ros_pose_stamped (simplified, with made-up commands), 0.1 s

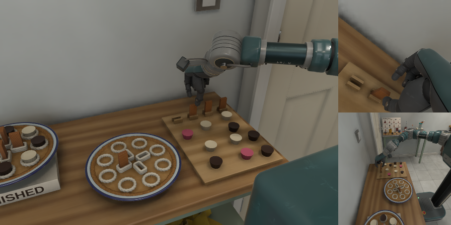R 647 -132 85, 6 -1 -100, 100 0 6, 19, tips 15 23 124, 15 71 125, 7 44 74, -10 40 66, -21 39 60. Base. Camera 0 232 528, 76 -33 -56, -40 -92 0
pose: {position: {x: 0.6467, y: -0.1321, z: 0.0851}, orientation: {x: 0.707, y: 0.707, z: 0.017, w: 0.024}}
gripper: {position: 0.0195}
thumb: {thumb_x: 0.0146, thumb_y: 0.0229, thumb_z: 0.1242}
index: {index_x: 0.0152, index_y: 0.0710, index_z: 0.1255}
middle: {middle_x: 0.0066, middle_y: 0.0439, middle_z: 0.0743}
ring: {ring_x: -0.0098, ring_y: 0.0399, ring_z: 0.0656}
little: {little_x: -0.0214, little_y: 0.0389, little_z: 0.0597}
base: {forward: 0.0000, left: 0.0000, turn_left: 0.000}

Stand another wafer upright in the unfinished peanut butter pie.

pose: {position: {x: 0.6468, y: -0.1325, z: 0.0785}, orientation: {x: 0.710, y: 0.704, z: 0.017, w: 0.023}}
gripper: {position: 0.0166}
thumb: {thumb_x: 0.0147, thumb_y: 0.0259, thumb_z: 0.1242}
index: {index_x: 0.0152, index_y: 0.0680, index_z: 0.1255}
middle: {middle_x: 0.0066, middle_y: 0.0439, middle_z: 0.0744}
ring: {ring_x: -0.0098, ring_y: 0.0398, ring_z: 0.0656}
little: {little_x: -0.0207, little_y: 0.0390, little_z: 0.0596}
